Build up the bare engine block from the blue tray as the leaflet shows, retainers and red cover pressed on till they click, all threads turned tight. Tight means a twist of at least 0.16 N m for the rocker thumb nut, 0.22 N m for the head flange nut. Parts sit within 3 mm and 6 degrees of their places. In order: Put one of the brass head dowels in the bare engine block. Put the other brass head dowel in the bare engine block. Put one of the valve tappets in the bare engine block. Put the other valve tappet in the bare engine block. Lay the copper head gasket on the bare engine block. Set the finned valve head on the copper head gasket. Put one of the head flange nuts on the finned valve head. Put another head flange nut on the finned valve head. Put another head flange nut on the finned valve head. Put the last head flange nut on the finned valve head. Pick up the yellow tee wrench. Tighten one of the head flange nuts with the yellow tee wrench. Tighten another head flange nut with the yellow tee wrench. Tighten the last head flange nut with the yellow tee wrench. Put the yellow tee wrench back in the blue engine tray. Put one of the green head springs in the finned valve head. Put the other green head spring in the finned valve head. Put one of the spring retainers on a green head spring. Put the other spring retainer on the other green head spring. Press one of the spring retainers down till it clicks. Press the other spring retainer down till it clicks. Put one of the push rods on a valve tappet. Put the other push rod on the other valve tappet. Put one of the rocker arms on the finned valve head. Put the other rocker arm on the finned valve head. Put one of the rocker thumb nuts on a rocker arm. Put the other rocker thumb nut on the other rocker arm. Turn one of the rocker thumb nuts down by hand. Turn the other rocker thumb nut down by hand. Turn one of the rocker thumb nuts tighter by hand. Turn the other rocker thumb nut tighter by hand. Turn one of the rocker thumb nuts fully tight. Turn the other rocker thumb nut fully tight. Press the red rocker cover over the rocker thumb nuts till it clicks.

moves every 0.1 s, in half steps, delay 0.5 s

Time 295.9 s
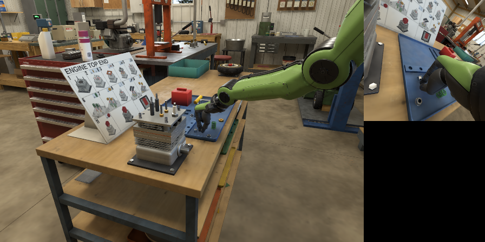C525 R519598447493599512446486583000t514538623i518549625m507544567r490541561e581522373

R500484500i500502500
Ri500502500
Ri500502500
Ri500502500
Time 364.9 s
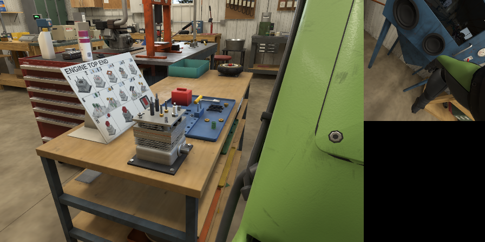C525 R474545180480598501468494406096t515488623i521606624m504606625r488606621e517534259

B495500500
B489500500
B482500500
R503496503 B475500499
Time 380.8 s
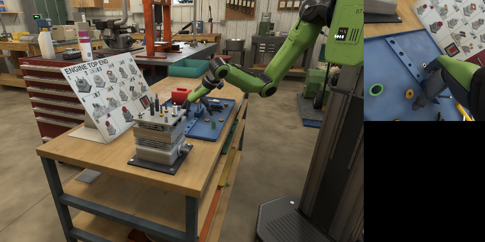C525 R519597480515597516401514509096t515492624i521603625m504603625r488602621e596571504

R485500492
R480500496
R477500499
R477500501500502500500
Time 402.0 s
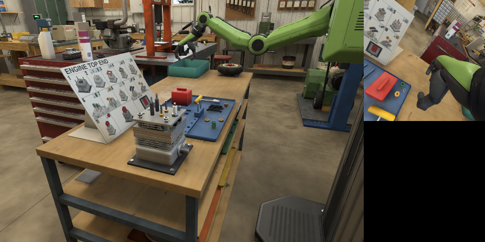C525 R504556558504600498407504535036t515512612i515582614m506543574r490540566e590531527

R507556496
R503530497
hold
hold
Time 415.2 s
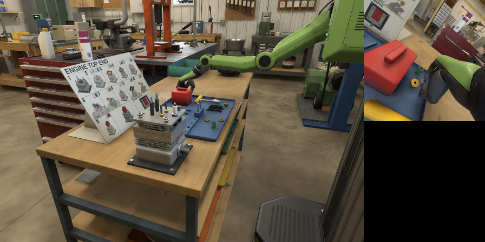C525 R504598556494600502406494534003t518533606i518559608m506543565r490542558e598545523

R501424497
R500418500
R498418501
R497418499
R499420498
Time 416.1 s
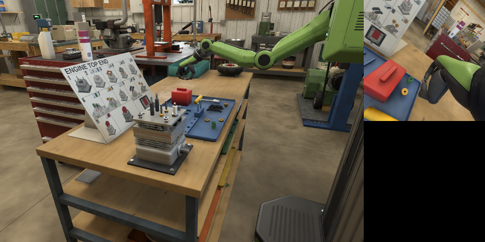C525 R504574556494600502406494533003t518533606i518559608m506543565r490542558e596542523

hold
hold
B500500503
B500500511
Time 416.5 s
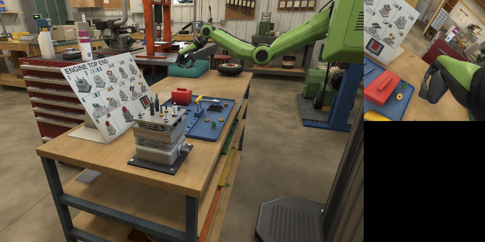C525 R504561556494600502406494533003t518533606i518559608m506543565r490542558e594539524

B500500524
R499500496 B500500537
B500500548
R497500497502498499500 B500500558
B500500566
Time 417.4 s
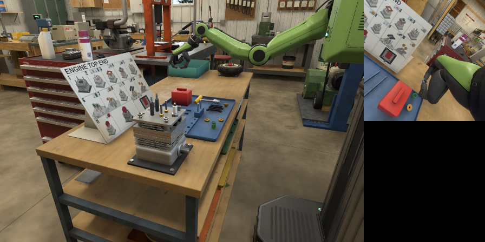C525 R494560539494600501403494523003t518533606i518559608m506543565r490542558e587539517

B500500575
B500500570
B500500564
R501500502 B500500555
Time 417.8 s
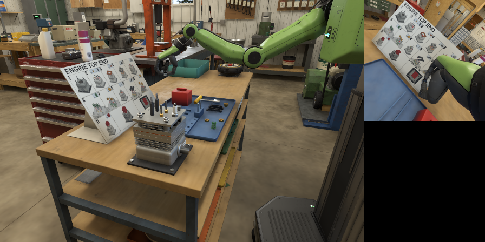C525 R478560497494600500400494499003t518533606i518559608m506543565r490542558e572538495

B500500545
R501500502 B500500534
B500500521
R501500502 B500500509
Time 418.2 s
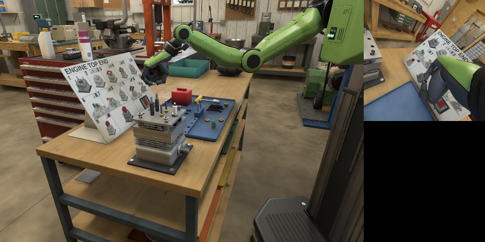C525 R473560460494600499402494479003t518533606i518559608m506543565r490542558e567538480

hold
R501500502
hold
hold
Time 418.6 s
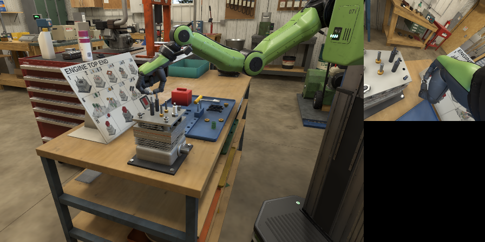C525 R474560433494600498406494465003t518533606i518559608m506543565r490542558e563538465

hold
R508492487500496500500
R515484474500490500500t499503498i501494497m500501500r500501499
R517480469502490499500
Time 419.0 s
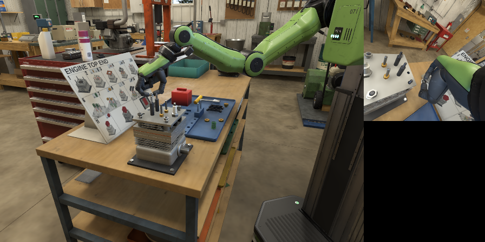C525 R474560432494600498407494464003t518533606i518559608m506543565r490542558e563539465

R514482472502490499500
R510488484
R504496494
hold
hold
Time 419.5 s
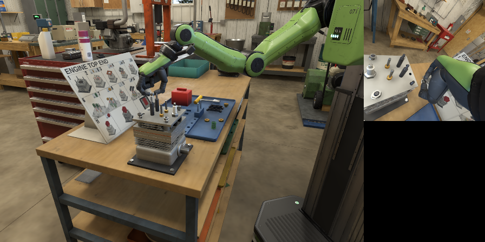C525 R476558429494600498408494461003t517533606i518559608m506544565r490542557e564538463

hold
hold
hold
R499500498
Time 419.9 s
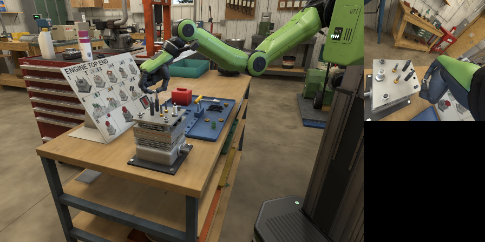C525 R478556426494600499410494458003t517533606i518559608m506544565r490543557e564538461

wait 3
R501512497498502501500
R503526497496506499500
R504532499
R502526499498502501500
R500518500
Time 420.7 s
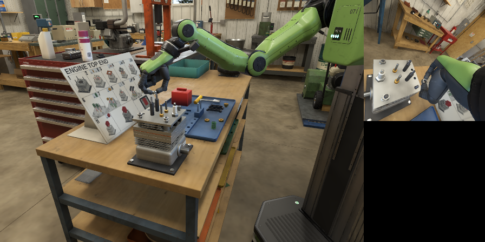C525 R478556425495600499410495457003t517533606i518559608m506544565r490543557e564537461

hold
hold
hold
hold
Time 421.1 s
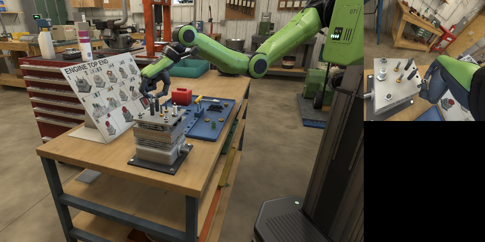C525 R478560425495600497409494460003t517533606i518559608m506544565r490543557e566540462

R500502500
R501506502
R501508502
R500506500
R500506500
hold
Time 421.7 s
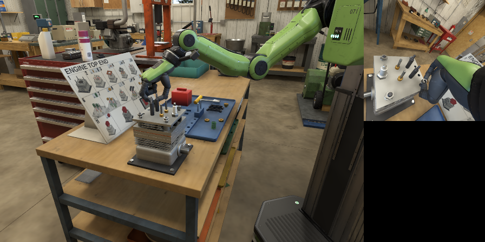C525 R478563425494600496409493460003t517533606i518559608m506544565r490543557e566541462

hold
R502500499
R502498499
R502500499
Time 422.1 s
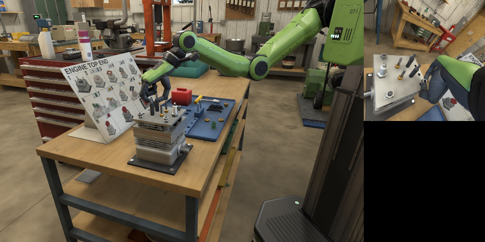C525 R478564425494600496409493460003t517533606i518559608m506544565r490543557e567541462

R500504500
R500506500
hold
hold
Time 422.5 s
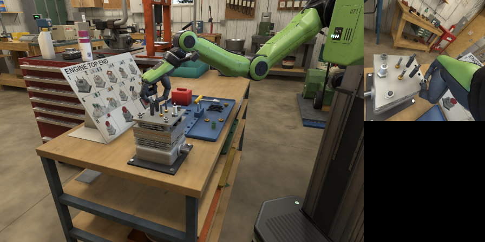C525 R478564425494600496409493460003t517533606i518559608m506544565r490543557e567542462

R498500501
R497496499
R496500499
R498506501
hold
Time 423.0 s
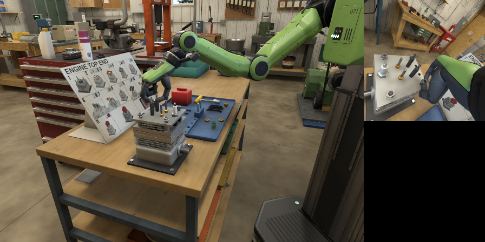C525 R478564425494600496409493460003t517533606i518559608m506544565r490543557e567542462

R500504500499500498500
hold
R500498500500500500500
hold
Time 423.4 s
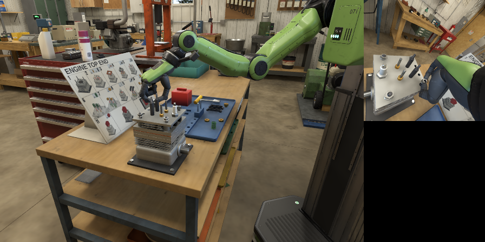C525 R478564425495600496409494460003t517533606i518559608m506544565r490543557e566541462

hold
hold
hold
hold
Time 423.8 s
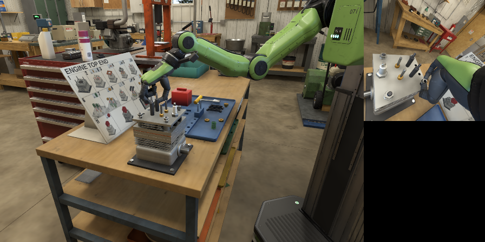C525 R478565425495600497408494460003t517533606i518559608m506544565r490543557e566541462

hold
hold
R500504500
R500508500
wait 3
Rt500501499i501497499
Rt500499500i500499500
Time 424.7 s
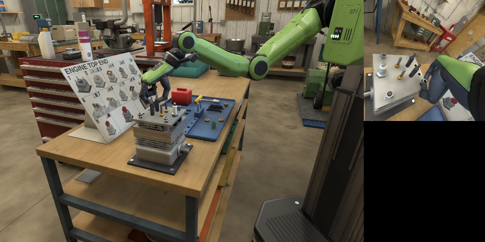C525 R478565425495600497408494460003t517533606i518559608m506544565r490543557e567541462

Rt500498500i500502500
Rt500497501i499503500
Rt500496500i499505500
Rt500496500i499507500m500499504r500499503
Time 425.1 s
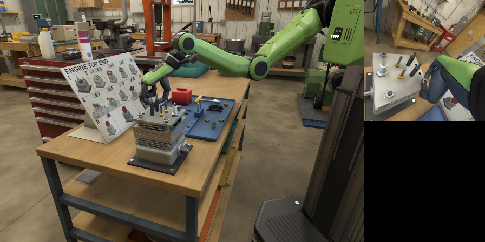C525 R478565425495600497408494460003t517533606i518559609m506544565r490543557e567542462

Ri499505499m500500506r500499505
Rm500500506r500499505
Rm500500505r500499505
Rr500499504
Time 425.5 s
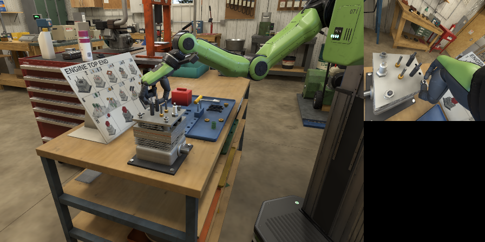C525 R478565425495600497408494460007t517531607i518561609m506544565r490543557e567542462

R502488499m500500502
R502468499
R499464498
R499480498
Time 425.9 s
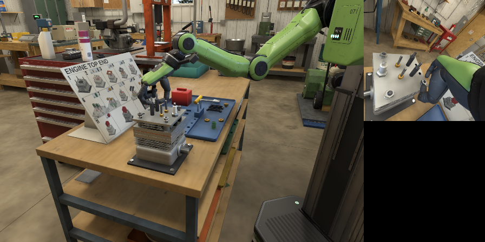C525 R478565425495600497408494460013t517527607i517567608m506544571r490541562e567542462

R500496500
hold
hold
hold
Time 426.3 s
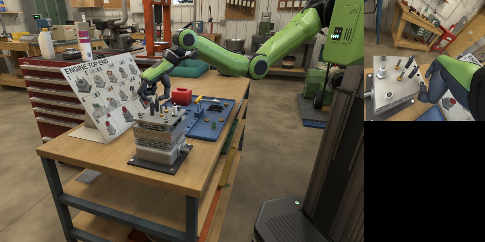C525 R478561425495600496408494460013t517527607i517567608m506544574r490540566e566541462

R500496500
R500490500e500490500
R500480500e500478500
R500468500e500468500
R502460499e500462500
R500450500e497456499
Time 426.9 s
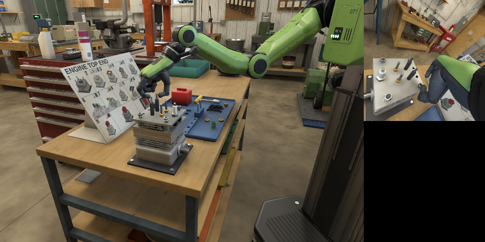C525 R478560425495600496408494460013t517527607i517567608m506544574r490540566e565539462

R500452500e497456499
R500454500e498456501
R500456500e500456500
R500456500e500456500
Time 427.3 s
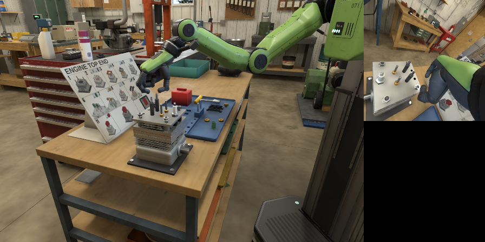C525 R478553425495600496408494460013t517527607i517567608m506544574r490540566e565533462

R502458499e500458500
R500458500e500458500
R500460500e500458500
R500458500e500458500
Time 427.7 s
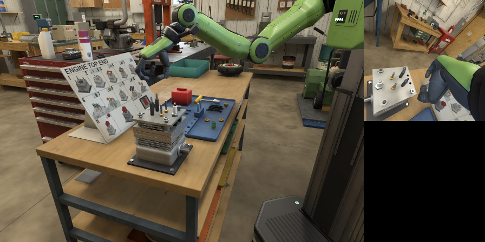C525 R478544425495600496408494460013t517527607i517567608m506544574r490540566e565526461

R500456500e500458500
R500460500e500460500
R500460500e500460500
R500460500e500460500
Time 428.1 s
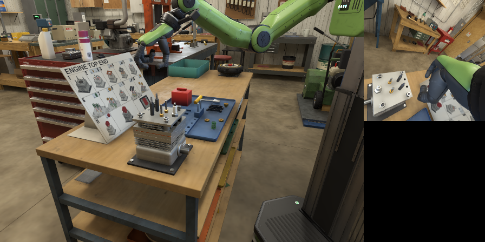C525 R478534425495600496408494460013t517527607i517567608m506544574r490540566e565515461

R500460500e500460500
R502462499e500460500
R502460499e500458500
R500456500e500456500
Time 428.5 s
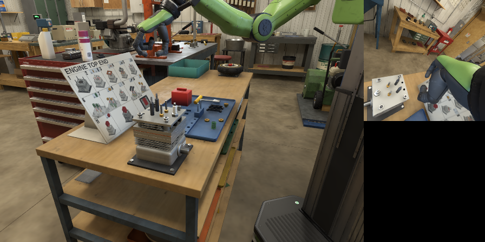C525 R478525425495600496408494460013t517527607i517567608m506544574r490540566e565506462

R500458500e500456500
R500464500e502458499
R500474500e503466501
R500484500e500480500
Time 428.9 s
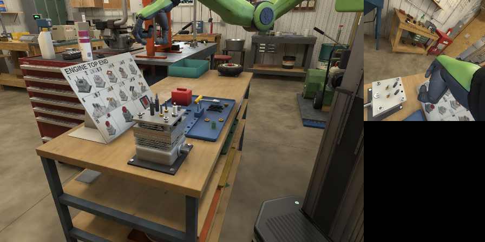C525 R478518425495600496408494460013t517527607i517567608m506544574r490540566e565499462

hold
hold
hold
hold
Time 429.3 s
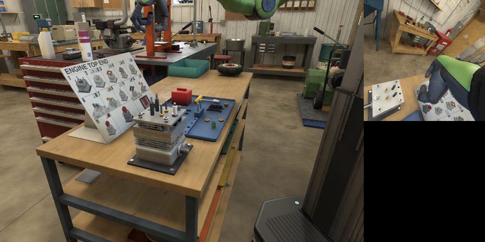C525 R478509425495600496408494460013t517527607i517567608m506544574r490540566e565488462

hold
Ri500500501m500500501
Rt501496507i499506509m499500509r500499503
Rt501483516i500520517m498509530r500497519
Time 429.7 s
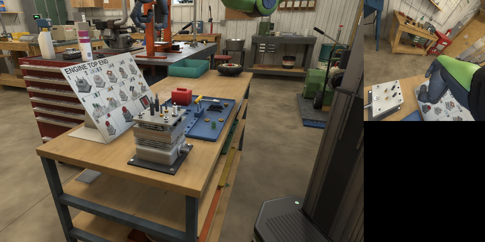C525 R478508425495600497408494460013t517527607i517567608m506544574r490540566e565488462

Rt500471516i503532514m498537546r498519546
Rt499468508i504528505m498559538r497552551
Ri504514500m500544519r498566532
Rt498490499i502506499m500525502r500540510
Rt498496499m500511499r500518498
Rr500508498
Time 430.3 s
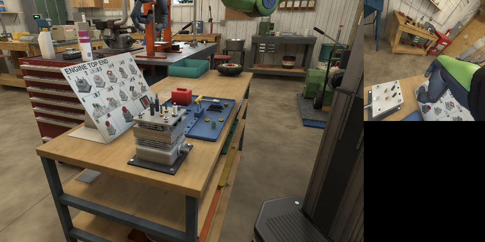C525 R478508425495600497408494460024t518521615i516576619m506544587r490538572e565488462

hold
hold
hold
hold
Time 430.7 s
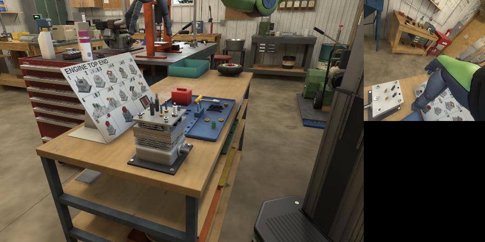C525 R478508425495600497408494460096t516489623i521605625m504599626r487599624e565488462

R504512507499504496500t500514501i500492501m500491500r500492500
R512530517498508494500t500517501i500488501m500487500r500488500
R519558527497512490500t500515501i500487500m500487500r500489500
R524580534496516489500t500513500i500489500m500487500r500489500
R529594537496518489500t500514500i500488500m500488500r500488500
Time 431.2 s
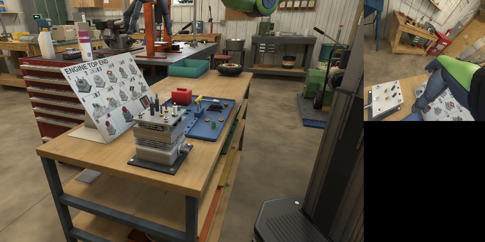C525 R478508425495600497408494460096t515488623i521606624m504606625r487607622e565488462

R533596538496518489500t500513500i500488500m500488500r500489500
R536594539496518489500t500511500i500488500m500488500r500488500
R538590540497518490500t500508500i500488500m500488500r500488500
R543590543499516490500t500501500i500498500m500499500r500492500
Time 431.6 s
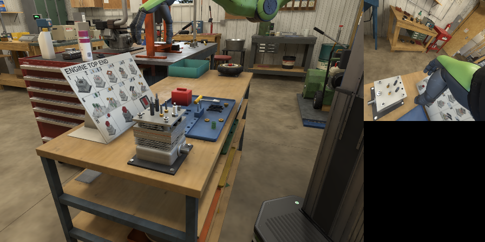C525 R482519430501600495405499468068t515507624i521590625m504590625r488593622e569494465

R548588544499516490500t501515496i500491498m500496499r500493500
R549586543499518490500t500499500i500499500m500499500
R551584542499518490500t501512497i500491498m500494499
R554582544499516490500t499495502i500501501m500498501
